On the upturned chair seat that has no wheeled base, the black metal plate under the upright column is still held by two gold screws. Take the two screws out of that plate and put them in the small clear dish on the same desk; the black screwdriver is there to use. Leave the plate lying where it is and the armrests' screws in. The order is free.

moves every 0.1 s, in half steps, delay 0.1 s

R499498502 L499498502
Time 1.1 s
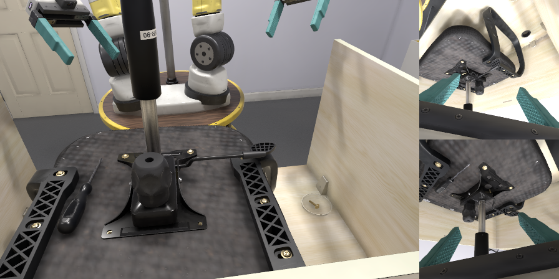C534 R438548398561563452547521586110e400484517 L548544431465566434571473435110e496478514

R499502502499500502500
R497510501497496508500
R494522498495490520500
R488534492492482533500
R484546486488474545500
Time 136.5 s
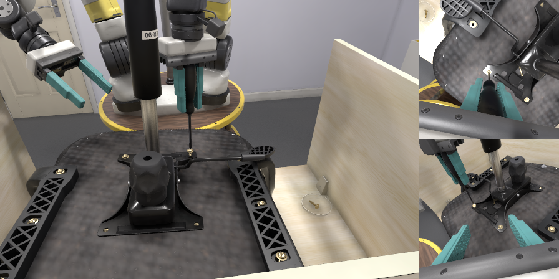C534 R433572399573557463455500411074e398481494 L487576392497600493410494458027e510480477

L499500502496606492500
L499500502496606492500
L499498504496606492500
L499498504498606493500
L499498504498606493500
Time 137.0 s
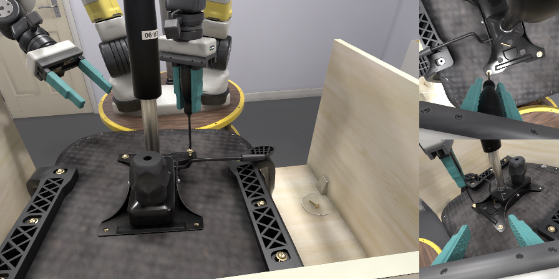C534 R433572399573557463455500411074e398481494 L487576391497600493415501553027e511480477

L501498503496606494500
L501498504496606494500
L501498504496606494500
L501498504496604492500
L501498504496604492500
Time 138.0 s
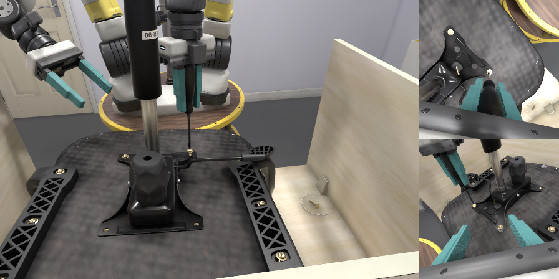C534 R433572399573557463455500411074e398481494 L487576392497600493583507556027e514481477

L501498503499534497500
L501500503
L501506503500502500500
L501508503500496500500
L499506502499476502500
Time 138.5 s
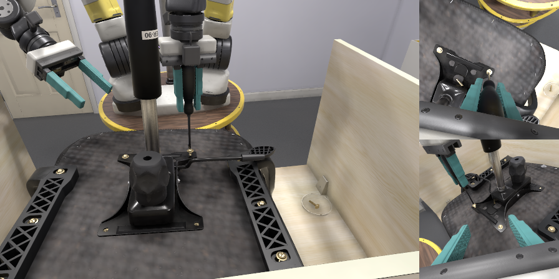C534 R433572399573557463455500411074e398481494 L487577392497600494596505529027e514481477

L499502502501454504500
L497502501502426507500
L498502499502404507500
L498502499504394508500
L498502499504392508500
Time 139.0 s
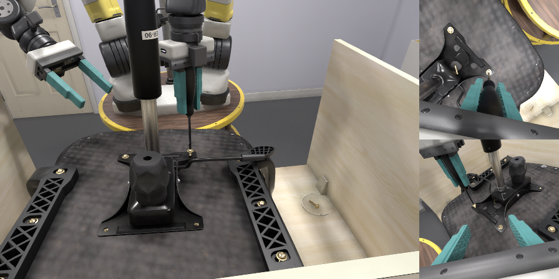C534 R433571399573557463455500411074e398481494 L487577392497600494568507573027e513481476

L498502499502394507500
L500502500502394507500
L500502500501392509500
L500502500501392509500
L501502498502392507500
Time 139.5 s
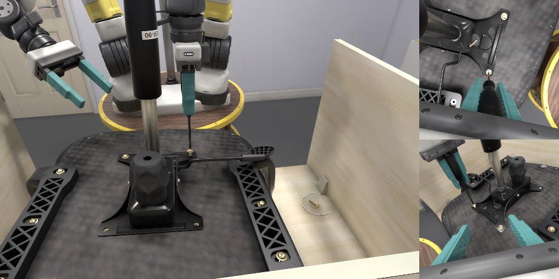C534 R433572399573557463455500411074e398481494 L487577392497600494475505597027e512481476

L503502499502392507500
L503502499502392507500
L502502501502392507500
L502502501502392507500
L504502501502392507500
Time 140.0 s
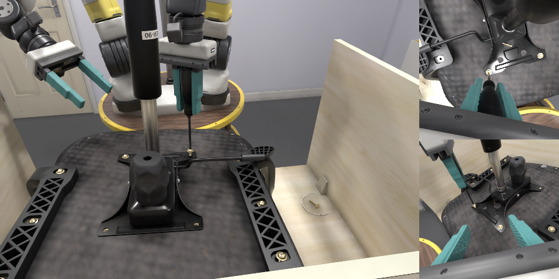C534 R433572399573557463455500411074e398481494 L487577392497600494405499532027e511481476

L504502501502392507500
L503502503502392505500
L501502503502392505500
L503502503502392505500
L503502503502394507500
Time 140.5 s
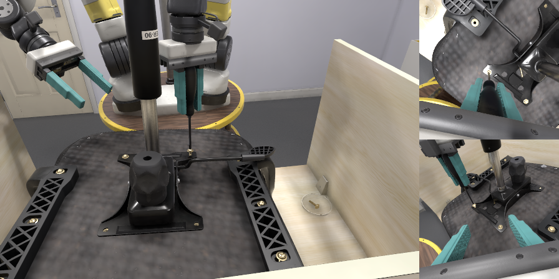C534 R433572399573557463455500411074e398481494 L487577392497600494422493437027e510480477

L502502505502394507500
L501502504502392505500
L501502504504396506500
L501502503502414505500
L501502504502436505500
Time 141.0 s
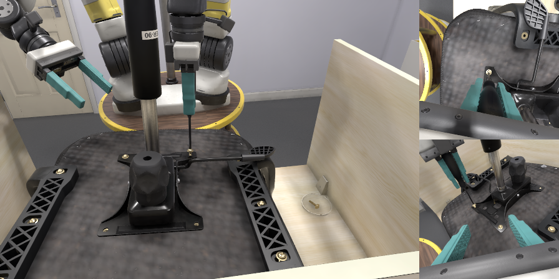C534 R433572399573557463455500411074e398481494 L487577392497600493509494401027e509480478

L501502503501464503500
L501502503500486500500
hold
hold
L501496503
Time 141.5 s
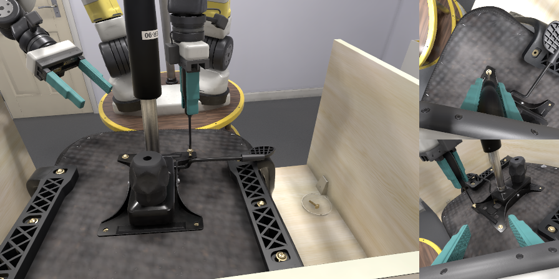C534 R433572399573557463455500411074e398481494 L487577392497600493539495408027e509480478

L501492503500504500500
L501490503499524497500
L499494502499546497500
L499496502498574495500
L502498501496594494500
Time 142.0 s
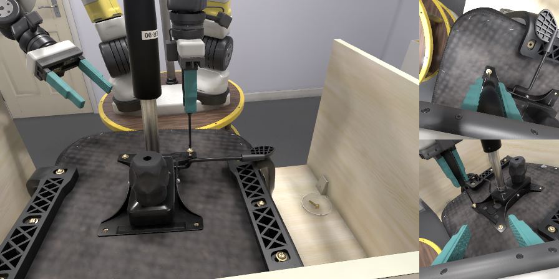C534 R433572399573557463455500411074e398481494 L487576392497600493515494401027e509480478

L502498501496604494500
L502498501498606493500
L500498500496604492500
L499498502496604492500
L499498502496606492500
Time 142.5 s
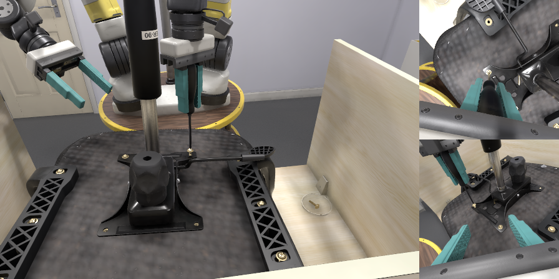C534 R433572399573557463455500411074e398481494 L487576392497600493427493432027e510480477

L499498502496606492500
L499498502498606495500
L499498502498606495500
L499498502496606492500
L499498504496606492500
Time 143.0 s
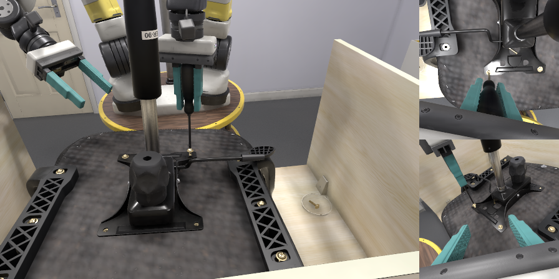C534 R433572399573557463455500411074e398481494 L487576391496600494403498526027e511480477

L499498504496606492500
L499498502496606494500
L499498504496606494500
L501498504496606492500
L501500504496606492500
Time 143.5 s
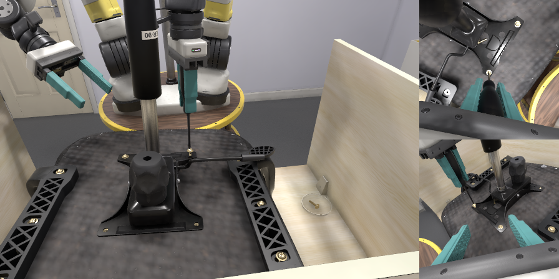C534 R433572399573557463455500411074e398481494 L486576392497600493469505595027e512480477

L501500504496606494500
L501498504496606494500
L501496504496606492500
L501498503496604492500
L501500503496602494500
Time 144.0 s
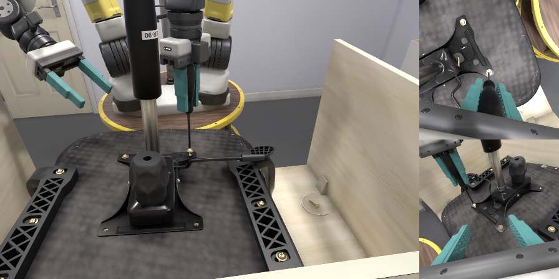C534 R433572399573557463455500411074e398481494 L486576392497600493564507577027e513481477

L503500503498584495500
L503498503497562497500
L501498503499534497500
L501500503
L499506502500502500500
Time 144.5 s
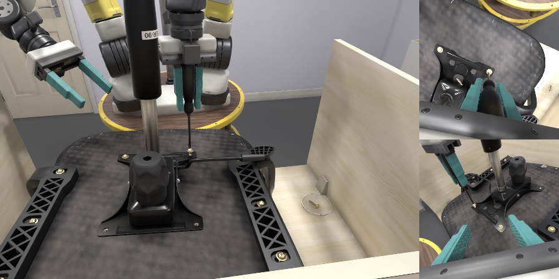C534 R433572399573557463455500411074e398481494 L487576392497600493595505529027e514481477

L499508502499496502500
L499506502499476502500
L499502502501452504500
L497502501502426507500
L498502499502404507500
